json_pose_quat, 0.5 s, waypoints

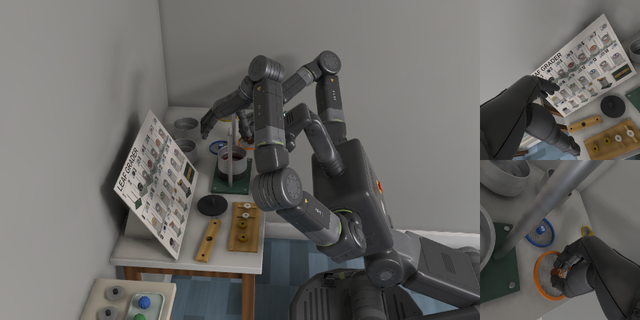R 437 -334 56, -8 -9 -99, 76 -66 0, 12, tips 16 35 124, 21 62 125, 4 62 125, -13 57 122, -28 59 109. L 477 70 350, 0 0 -100, -100 0 0, 96, tips 15 12 123, 21 -106 124, 4 -106 125, -13 -107 122, -28 -104 102. Base. Camera 343 1272 1132, 7 -81 -59, -100 -8 0
{"right": {"position": [0.437, -0.334, 0.056], "rotation": [0.023, 0.908, 0.415, -0.055], "gripper": 0.012, "thumb": [0.016, 0.035, 0.124], "index": [0.021, 0.062, 0.125], "middle": [0.004, 0.062, 0.125], "ring": [-0.013, 0.057, 0.122], "little": [-0.028, 0.059, 0.109]}, "left": {"position": [0.477, 0.070, 0.350], "rotation": [0.000, 0.707, -0.707, -0.001], "gripper": 0.096, "thumb": [0.015, 0.012, 0.123], "index": [0.021, -0.106, 0.124], "middle": [0.004, -0.106, 0.125], "ring": [-0.013, -0.107, 0.122], "little": [-0.028, -0.104, 0.102]}, "base": [0.000, 0.000, 0.000]}

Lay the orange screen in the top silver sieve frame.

{"right": {"position": [0.416, -0.286, 0.112], "rotation": [0.035, 0.825, 0.562, -0.051], "gripper": 0.000, "thumb": [0.016, 0.044, 0.121], "index": [0.021, 0.056, 0.123], "middle": [0.004, 0.057, 0.123], "ring": [-0.013, 0.058, 0.122], "little": [-0.028, 0.060, 0.109]}, "left": {"position": [0.477, 0.071, 0.350]}}
